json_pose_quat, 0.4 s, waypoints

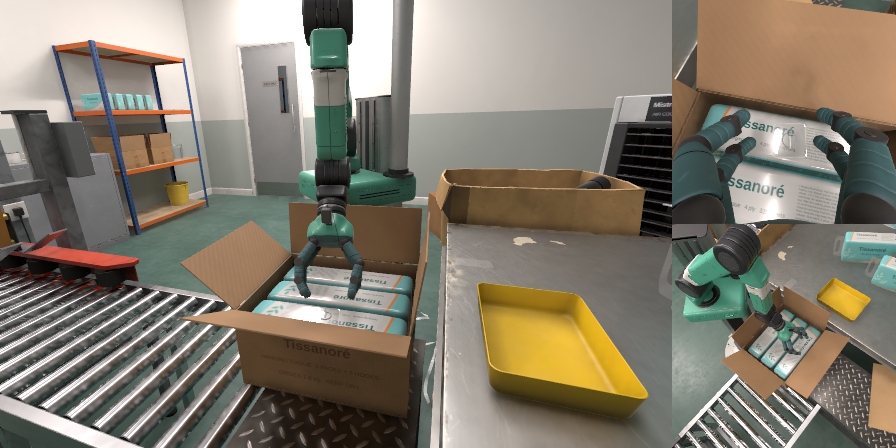R 301 422 808, 33 53 -78, 86 -51 2, 74, tips 18 -45 147, 18 45 147, -18 44 147, -18 -43 147. Camera 522 920 1124, -41 -85 -32, -89 45 -3
{"arm": {"position": [0.301, 0.422, 0.808], "rotation": [0.157, -0.818, -0.469, -0.292], "gripper": 0.074, "thumb": [0.018, -0.045, 0.147], "index": [0.018, 0.045, 0.147], "middle": [-0.018, 0.044, 0.147], "ring": [-0.018, -0.043, 0.147]}}

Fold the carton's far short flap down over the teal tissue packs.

{"arm": {"position": [0.269, 0.449, 0.898], "rotation": [0.164, -0.820, -0.463, -0.294], "gripper": 0.077, "thumb": [0.018, -0.046, 0.147], "index": [0.018, 0.046, 0.147], "middle": [-0.018, 0.046, 0.147], "ring": [-0.018, -0.046, 0.147]}}
